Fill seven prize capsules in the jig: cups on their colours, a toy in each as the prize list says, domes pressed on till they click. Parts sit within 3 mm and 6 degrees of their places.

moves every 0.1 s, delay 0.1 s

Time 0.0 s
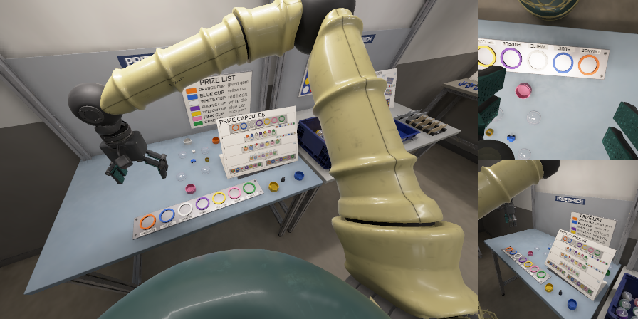C546 R428600325500600500402500482112e541511353

hold
R500498500
R500493500e500494500
R500487500e500487500
R499482499e500481500
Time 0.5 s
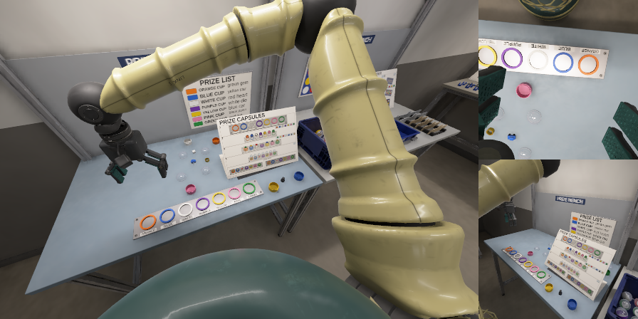C546 R428600325500600500402500482112e541512352

R500478499e500479500
R500474500e501477499
R500476500e501478499
R500479500e500480500
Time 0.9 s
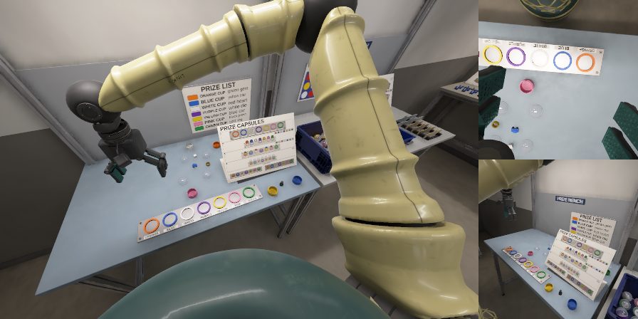C546 R428598325499600500402500482112e542510352

R500480500e500480500
R500480500e500480500
R500481499e499481500
R500481499e500481500
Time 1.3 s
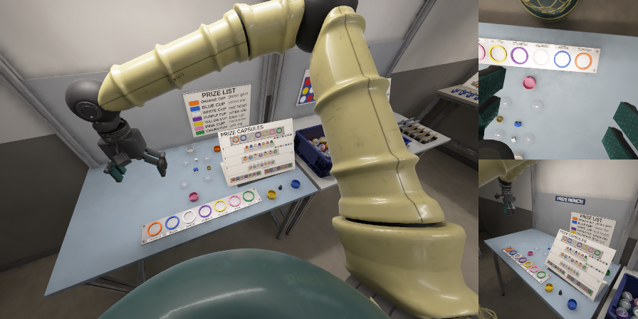C546 R428598325500600500402500482112e542510352

R500482500e500481500
R500481500e500481500
R500481500e500481501
R500479500e500479500
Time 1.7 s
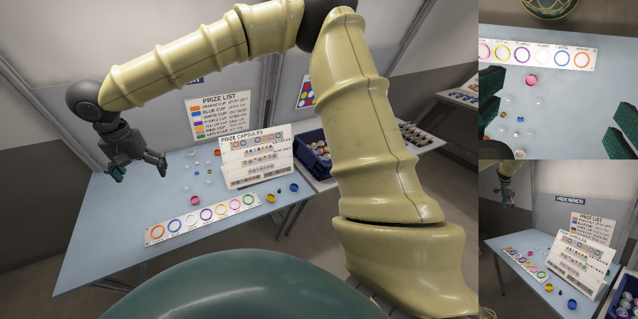C546 R428598325500600500402500482112e542510352

R500480500e499479500
R499480500e499480500
R499481500e499481500
R500485499e499482501
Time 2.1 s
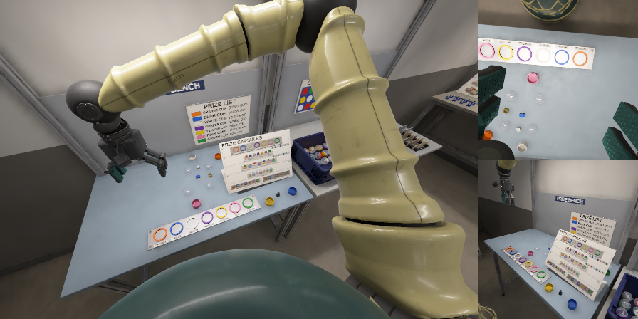C546 R428599325500600500402500482112e542510352

R500492499e499488501
R500497500
hold
hold
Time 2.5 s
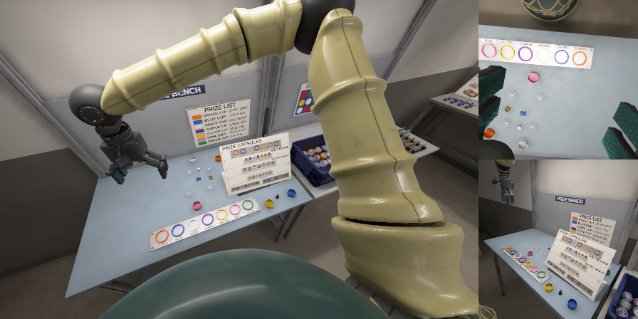C546 R428600325500600500402500482112e541511352

hold
hold
B501500504
B504500516
B508500534
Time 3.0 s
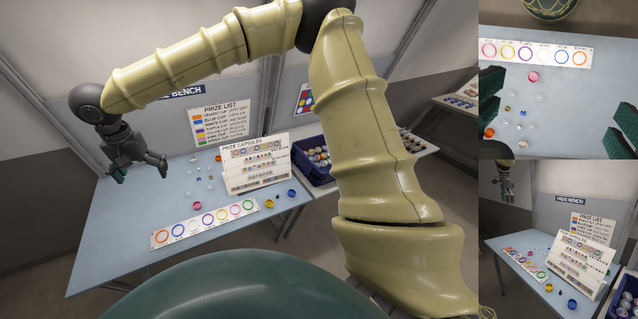C546 R428600325499600500402499482112e540511354

R497501500 B512501549
B514501559
B515501560
B514501556
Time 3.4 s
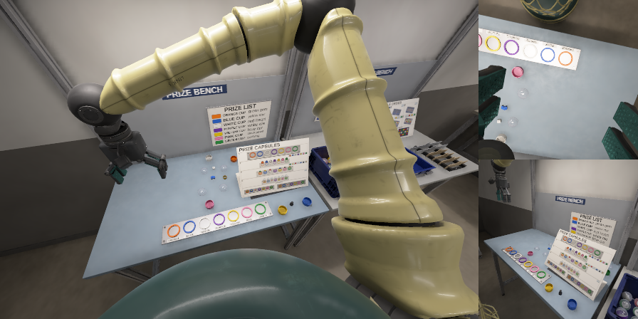C546 R428600325500600500402500482112e538511354

B511501545
B507500529
R501499499
R502499499
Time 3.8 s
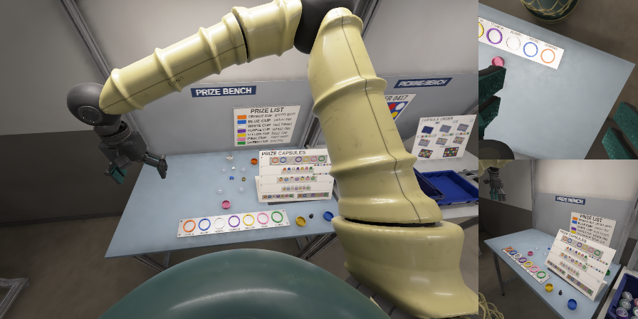C546 R428600325500600500402500482112e541511352

hold
hold
R499500501
hold
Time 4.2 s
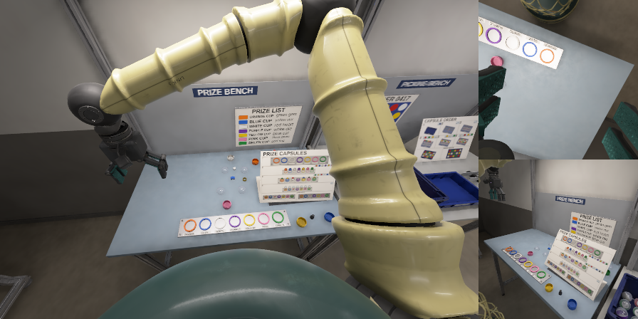C546 R428600325500600500402500482112e541511352

hold
hold
hold
hold
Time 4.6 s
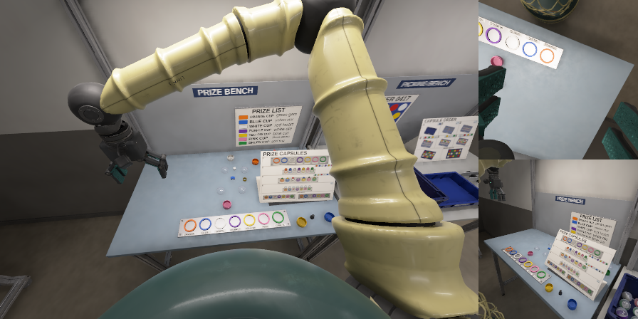C546 R428600325500600500402500482112e541511352

R505509503
R513520508500500500460
R523533514500500500460
R530544519500500500460
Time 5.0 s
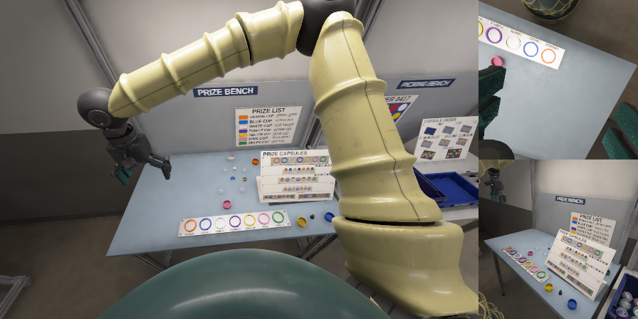C546 R432606328500600500402500482109e546515355

R533550521500500500463
R535552521
R535552520
R535552521
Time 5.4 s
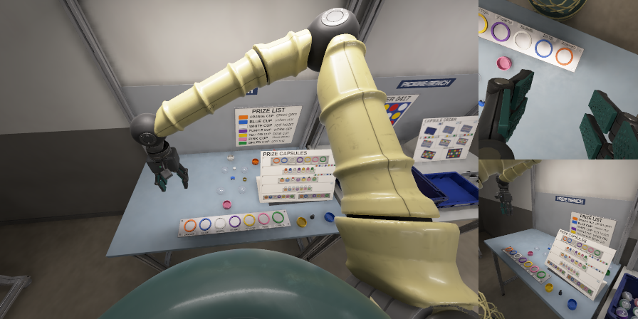C546 R446628337500600500402500482066e557526362

R535552522
R535552522
R535553521
R535552521
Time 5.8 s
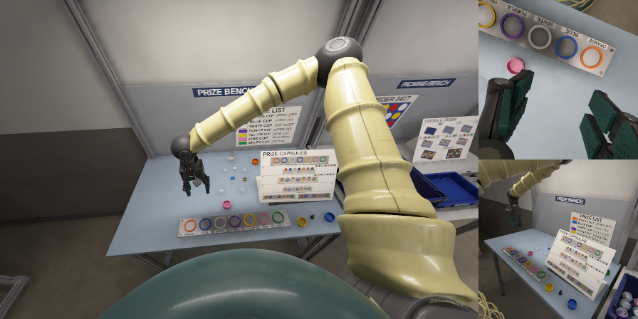C546 R459648346500600500402500482066e565536365

R535552521
R535552521
R533550520
R530545519
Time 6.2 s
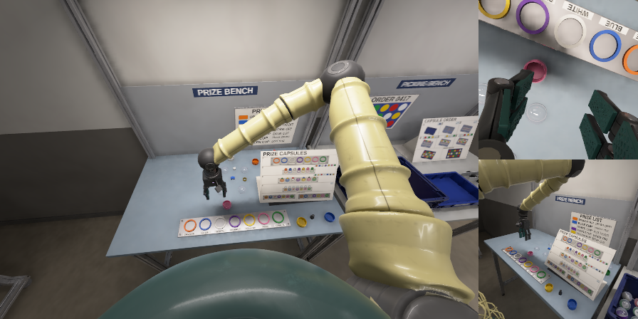C546 R474672355500600500402500482066e575549368

R523535514
R515523509
R507510505
R501502501
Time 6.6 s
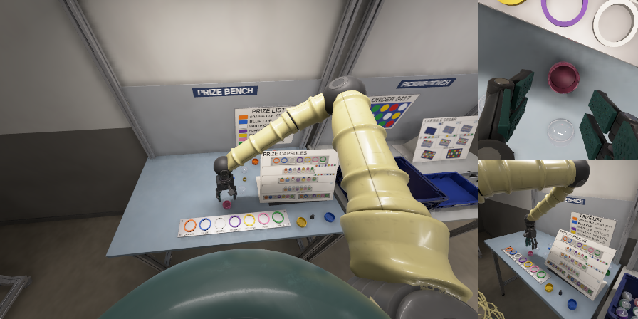C546 R485688362500600500402500482066e581558369

hold
hold
R498508495
R495516490
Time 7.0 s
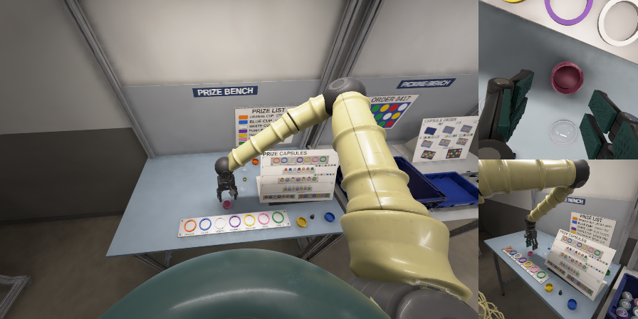C546 R485689363500600501402500482066e580559369

R495522489499500499500
R496523493
R499522496500500500500
R500518499
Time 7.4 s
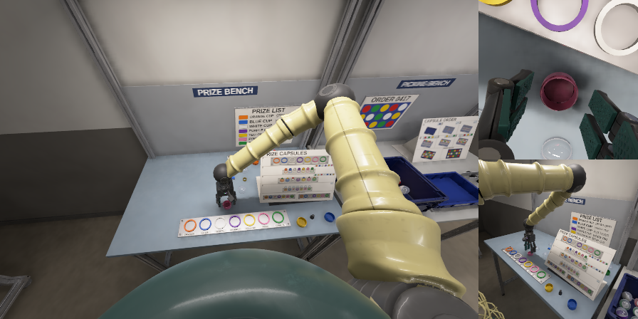C546 R484697359501600499402501482066e576564370

R500510500
hold
hold
R500500499
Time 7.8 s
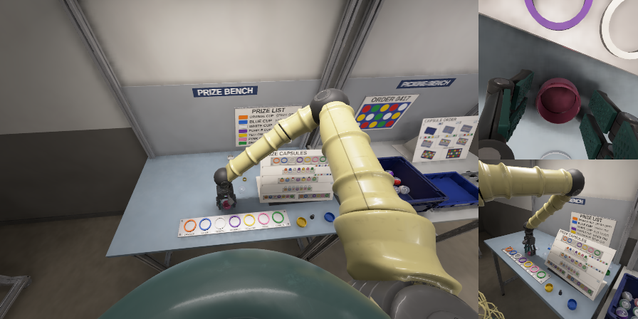C546 R484702359500600500402500482066e575567371

R500500499500500500476
hold
hold
hold
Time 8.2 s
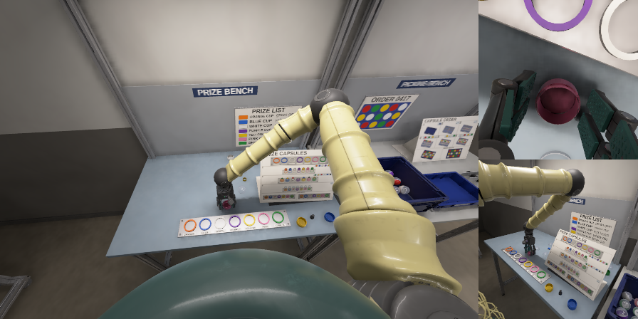C546 R484702358500600500402500482045e575567371

R500498500
R500489500e505494499
R502478499500500500496e510487497
R512465495e521476493
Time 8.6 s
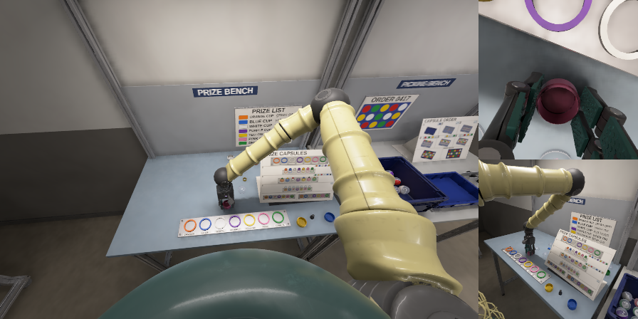C546 R484701358500600500402500482044e576566371

R526459489
R542466483
R555480478
R560492476e559492478
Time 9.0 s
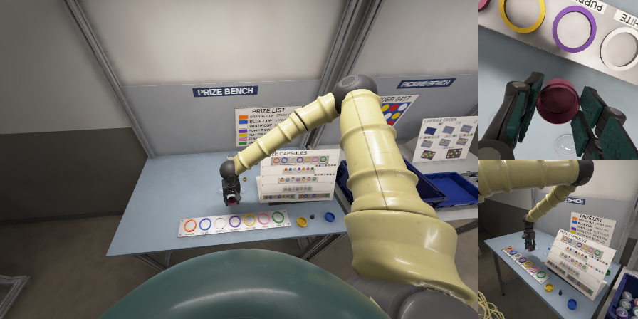C546 R495685354500600500402500482044e590554366

R561500476
R559504476
R553505477
R539507482e538505480
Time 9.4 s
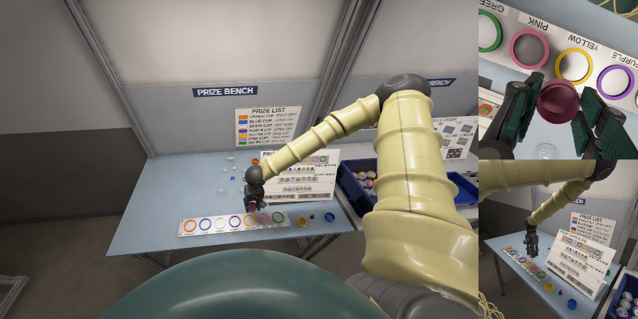C546 R524684344500600500402500482044e620552353

R525507490
R512506495
hold
R499500499500500500500
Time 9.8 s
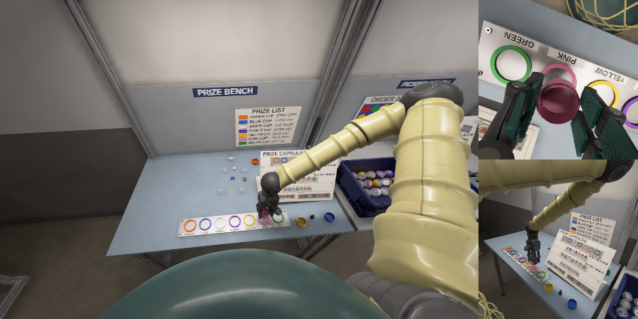C546 R533687340500600500402500482044e626554350

hold
R500501500
R501510500
R501519500
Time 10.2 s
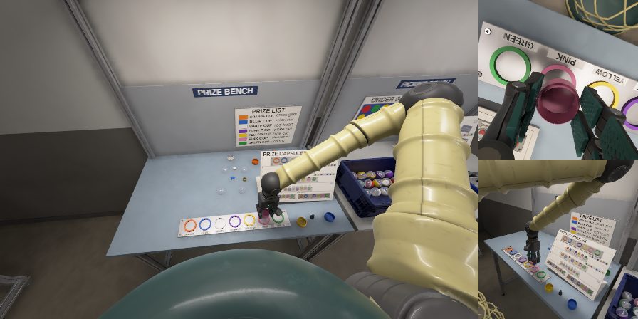C546 R533687340500600500402500482044e627554350

R500523500
R500522500e495518506
R500519500e498517504
R500515499500500500514
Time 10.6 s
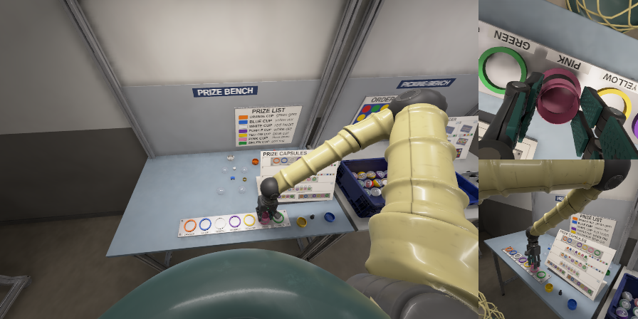C546 R534696340500600500402500482044e624560353

R500509499
hold
hold
hold
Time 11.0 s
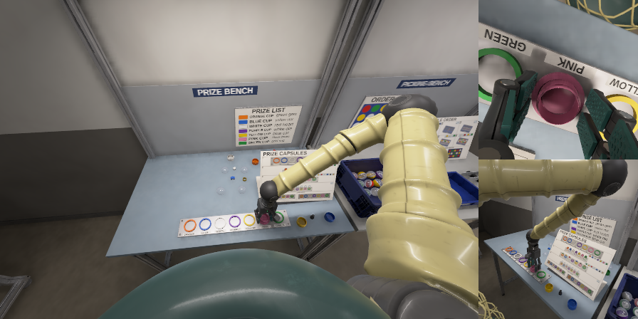C546 R534700340500600500402500482058e623564354

hold
R500490500
R502479500500500500508
R512468499
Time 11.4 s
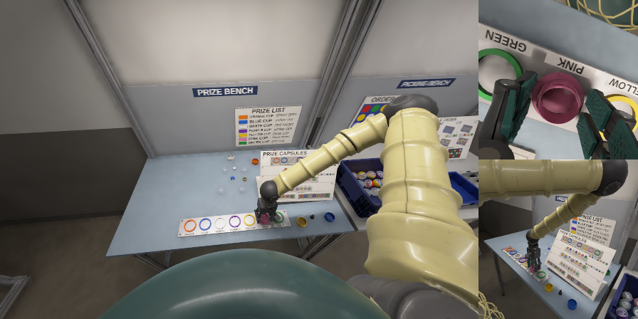C546 R534697340500600500402500482058e625560352

R525464496e537475469
R541470495e553482455
R554482493500500500500
R559493493
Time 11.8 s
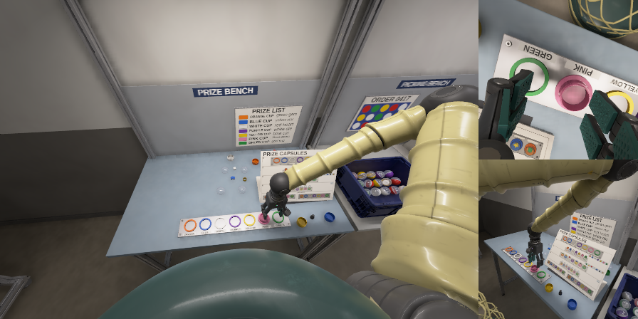C546 R548684339500600500402500482066e646552334

R558500494e557508436
R554504494e549517437
R550505494e542521438
R539507496
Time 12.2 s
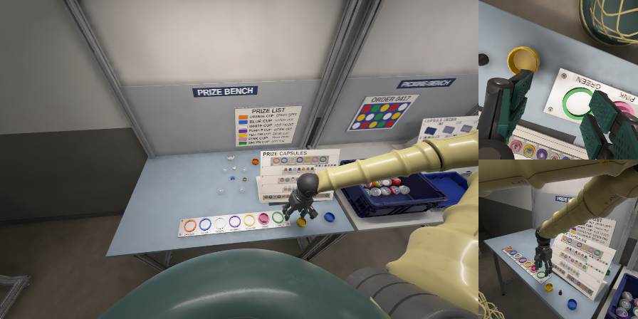C546 R569684337499600500402499482066e665556312

R526508497
R514506499
R504502500500500499500
hold
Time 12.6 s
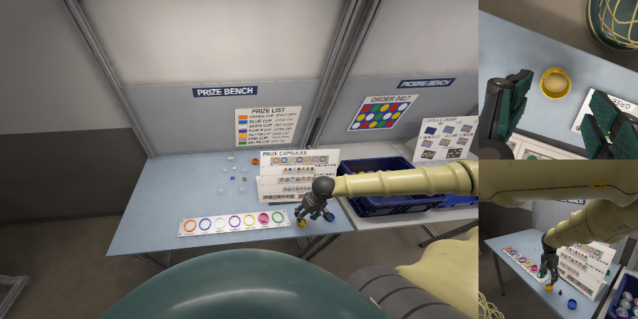C546 R582687336500600500402500482066e675563296

hold
R501510500
R501521501
R500526501
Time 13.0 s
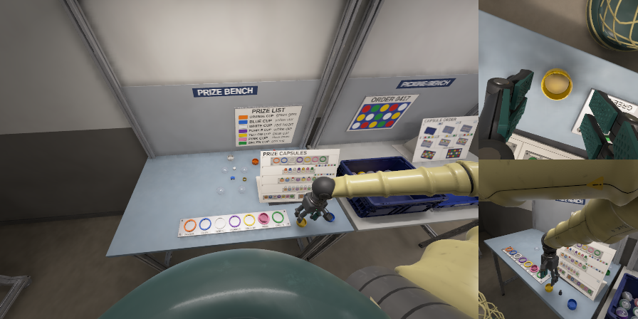C546 R582688336500600500402500482066e674563298

R500526500
R500523499e493508515
R501519499
R500510500
